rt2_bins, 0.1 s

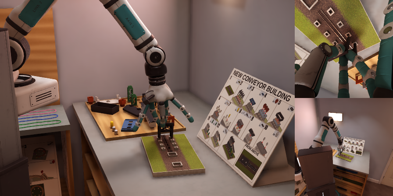R 371 -403 98, 6 -8 -99, 77 63 -1, 5, tips 0 -10 147, 102 -33 138, 6 8 147, -7 8 147, -101 -33 138. Base. Camera -912 -1141 661, 81 50 -30, 52 -85 -2

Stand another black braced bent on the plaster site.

0 128 128 128 126 129 128 255 128 128 128 128 128 128 128 128 128 128 128 128 128 128 128 128 128 128
